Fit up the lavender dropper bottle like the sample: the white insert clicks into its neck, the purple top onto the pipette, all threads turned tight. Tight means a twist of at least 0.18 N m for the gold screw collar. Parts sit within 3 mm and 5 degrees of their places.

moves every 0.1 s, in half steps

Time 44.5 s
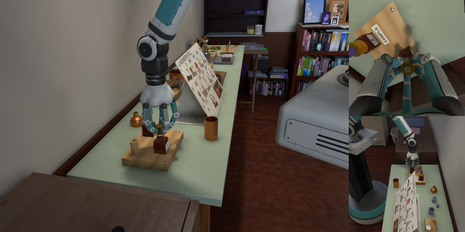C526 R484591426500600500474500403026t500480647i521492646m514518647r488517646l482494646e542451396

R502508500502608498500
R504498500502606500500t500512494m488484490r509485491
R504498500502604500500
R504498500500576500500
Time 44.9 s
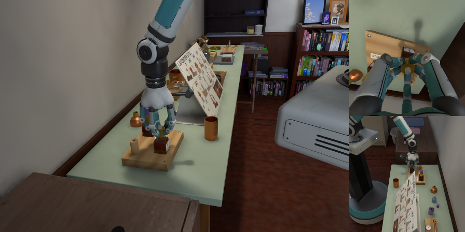C526 R484593426500600500414500450026t500480646i521492646m514518647r489517646l482494646e542452396

hold
R502498500500506500500t500510495i489505494m490487492r507488493l514505492
Rt500509496i490505495m491488493r506489494l512505493
Rt500508496i491504495m492489494r506490494l511505494
Rt500504499i496502498m496495498r503495498l505502498
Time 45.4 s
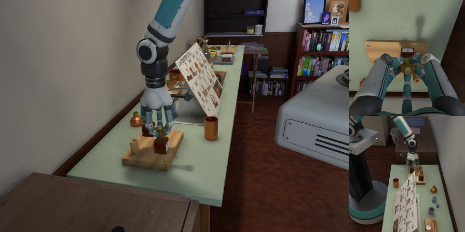C526 R484593426500600500407500463026t500480647i521492646m514518647r489517646l482494646e542452396

R504498500500498500500t500500499i499500500m499500500r501500500l501500500
R504498500500488500500t500500499i500500499m500501500r500501500l499500500
R502498500500474500500t500500499i500500499r499501499
R502498500500448500500t500499499i501500499m501500499r499501499l499500499
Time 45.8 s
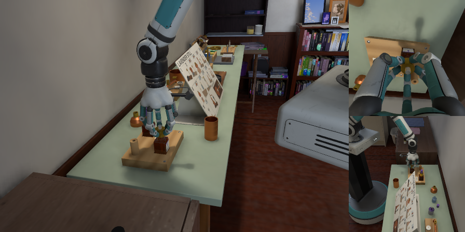C526 R484593426500600500413500450030t500478647i522492646m514520648r487519646l480493647e542452396

R502498500500422500500t500498500i502499500m501501500r499501500l498500500
R504498500498406500500t500494500i505499500m503503499r497504500l494499499
R504498500498402500500
R502498500500402500500t500497500i502500500m501502499r497503500l496499500
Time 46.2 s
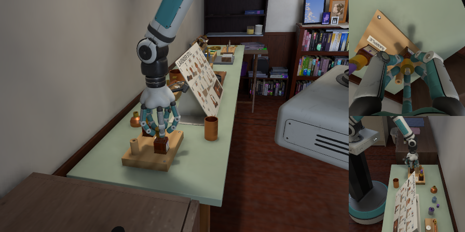C526 R484593426501600500465500406039t500473646i527491646m517522647r485522646l475492646e542452396

R502498500500402502500r499501501
R502498500500430502500m499500500
R502498500500470500500r500499500
hold
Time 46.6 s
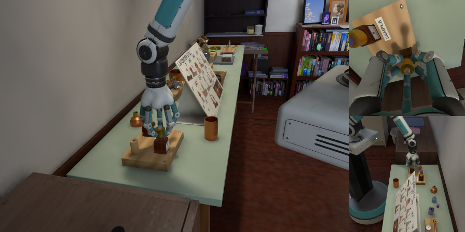C526 R484593426500600500505500400039t500473646i526491646m516523646r484523647l474492646e542452396

Rr500499500
Ri501500500
Rt500504500i497501500m498497500r502497500l504501500
R504498500500502500500t500505500m497496500r503496500
R504498500500506500500t500505500r503496500l505501500
R502498500500514500500t500505500i496502501m497496500r503496500l505502500
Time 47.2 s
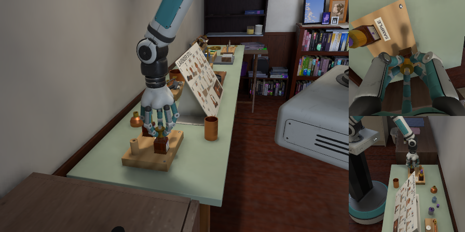C526 R484593426501600500503500400031t500477646i524492646m514520647r486519647l477493647e542452396

R502498500500542500500t500505500m497496500r500500499l502501500
R502498500500578500500t500499500i496502500m500499500r500500499l500500499
R504500500500600500500t500499499i494502499m500500499
R502500500502604500500t500502499i498501499m498498499r500499500l502500499
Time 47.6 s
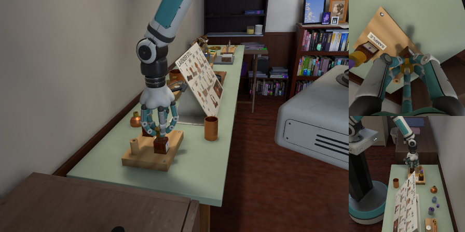C526 R484593426501600500455500411030t500478647i521493647m514518647r486520647l478493647e541452396

R502498502502606500500t500508497i493502496m494492496r505493497l509503497
R502498502500606502500t500512495i488504492m490487492r508488493l515505493
R502498500500606502500t500513494i484506491m488484490r510485491l518505491
R502498500500606500500m487485490
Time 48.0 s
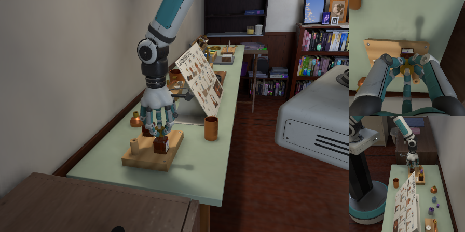C526 R484593426500600500405500469026t500481646i518493645m514517647r487519646l479494646e542452396

R502498500500606500500i486506492
R502498500500606500500
R502498500500606500500m487486490
R502498500502606500500
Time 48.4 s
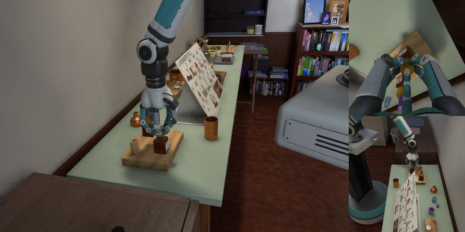C526 R484593426500600500411500545026t500481646i518493645m514517647r487519646l479494646e541452396

R502498502502606500500
R502498502500606500500
R504498502500606500500
R504498500502606500500
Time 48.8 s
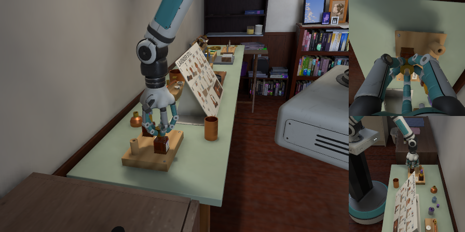C526 R484593426501600500469501595026t500481646i518494645m514517646r487519646l479494646e541452396

R502498500502606500500i487506493m486486490l518504490
R502498500502606502500
R502498500502606502500
R504498500500606500500
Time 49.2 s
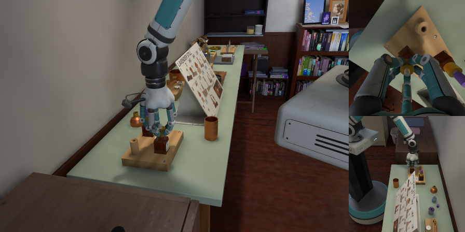C526 R484593426500600500545500589026t500481646i518494646m514517647r487519646l480494646e541452396

R504498500500606500500
R504498502502606500500
R504498500502606500500
R504498500500606500500
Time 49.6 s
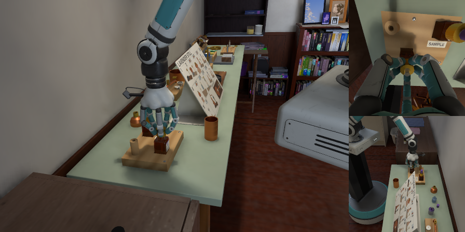C526 R484593426500600500595500531026t500481646i518494646m514517647r487519646l480494646e541452396

R502498500500606500500
R502498500502582498500
R502498500502540498500
hold
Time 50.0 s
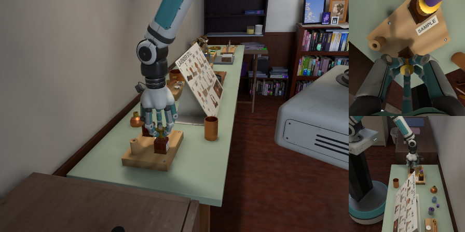C526 R484593426500600500597500476026t500481646i518494646m514517647r487519646l480494646e541452396

hold
R504498500500500500500
hold
Rt500506497i494503497m493493496r505493496l509502496
R504498500500498500500t500501500i499500500m500499500r501500500l501500500
R504498500500490500500t500499500i501500500m500501500r500501500l499500500
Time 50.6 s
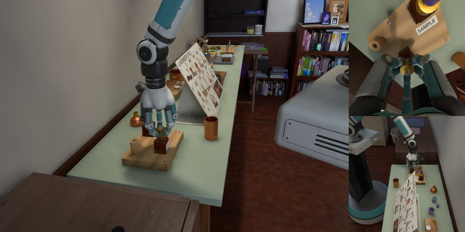C526 R484593426500600500597500476028t500480647i519494646m514518647r486520647l478493647e541452396

R504498500500478500500m500501500
R502498500500454500500t500499499i501500499m500501499r500500499l500500499
R502498500500422500500m501501499r500501499l499500499
R502498500500402500500t500495500i504498500m503503500r498504500l496499500
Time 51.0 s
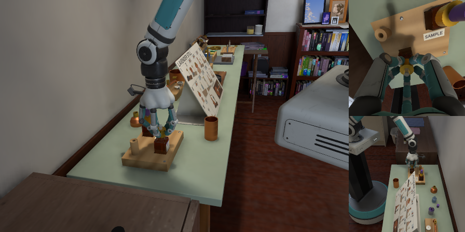C526 R484593426500600500598500519031t500478646i521494646m515519647r485521646l477493646e541452396

R502498500498396500500t500493500i505498501m502503500r497504500l495498500
R502498500498394500500t500495500r498502500
R502498502500396502500t500498500r499500500l499499500
R502498500500396502500r501498500
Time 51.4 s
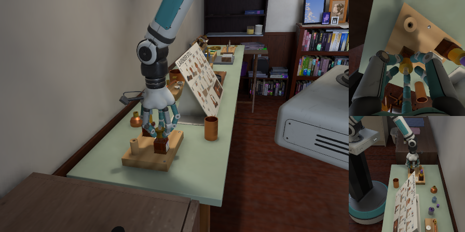C526 R484593426500600500557500582040t500473646i525492646m516522647r483524646l473491646e541452396

R504498500500396500500i501500500l501500500
R504498500500394500500
R502498500498394500500
R502498500498396500500
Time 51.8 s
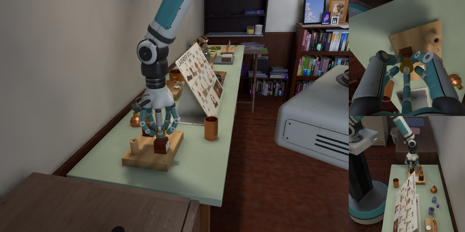C526 R484593426500600500482500598038t500473646i526492646m516522647r484522646l474491646e541452396

R502498500500396500500
R502498500500396500500
R502498500500396500500
R504498500500394500500
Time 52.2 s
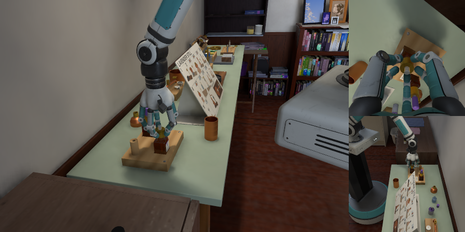C526 R484593426500600500419500558038t500473646i526492646m516522647r484522646l474491646e541452396

R504498500498394500500
R502498500498396500500
R502498500500396500500
R502498500500396500500
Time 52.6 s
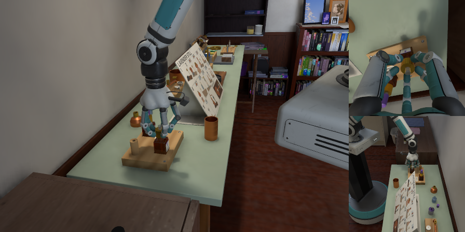C526 R484593426500600500401500484038t500473646i526492646m516522647r484522646l474491646e541452396

R502498500500396500500
R502498500500394500500
R502498500498394500500
R504498500498396500500
